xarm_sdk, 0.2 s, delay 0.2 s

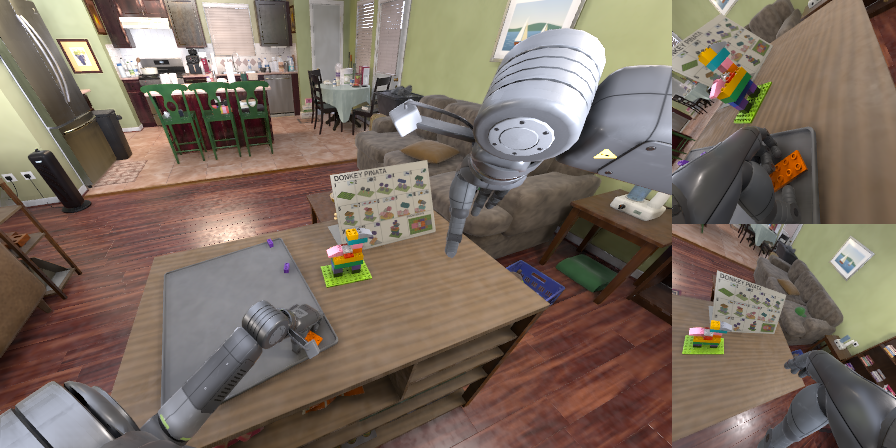R 436 7 427, 0 0 -100, 100 0 0, 96, tips 15 -12 123, 21 106 124, 4 106 125, -13 107 122, -28 104 102. L 375 265 5, 0 0 -100, -99 12 0, 27, tips 16 -18 106, 16 -76 108, 6 -44 74, -10 -40 66, -21 -39 59. Base. Camera 71 39 661, 73 35 -59, 43 -90 0
right.set_servo_cartesian([436.2, 6.9, 427.4, -179.9, 0.1, 89.9])
right.set_gripper_position(850)
right.move_thumb(14.9, -12.0, 123.1)
right.move_index(21.1, 105.6, 124.2)
right.move_middle(3.9, 106.3, 125.3)
right.move_ring(-12.5, 106.7, 121.6)
right.move_little(-28.1, 104.4, 102.2)
left.set_servo_cartesian([375.4, 265.1, 4.7, -180.0, 0.0, -96.9])
left.set_gripper_position(236)
left.move_thumb(16.1, -18.0, 106.1)
left.move_index(16.1, -75.6, 108.0)
left.move_middle(6.3, -43.9, 74.4)
left.move_ring(-9.7, -40.1, 65.8)
left.move_little(-20.8, -39.3, 59.3)
base.move(0.0, 0.0, 0.0)

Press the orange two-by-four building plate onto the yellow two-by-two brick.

right.set_servo_cartesian([436.4, 6.9, 427.4, -179.9, 0.1, 89.9])
left.set_servo_cartesian([375.4, 265.3, 4.9, -179.9, 0.0, -96.9])
left.set_gripper_position(170)
left.move_thumb(17.1, -22.0, 106.2)
left.move_index(17.5, -68.1, 107.3)
left.move_middle(6.3, -44.0, 74.4)
left.move_ring(-9.9, -40.0, 65.2)
left.move_little(-20.6, -39.5, 59.3)
base.move(-0.1, 0.0, 0.0)
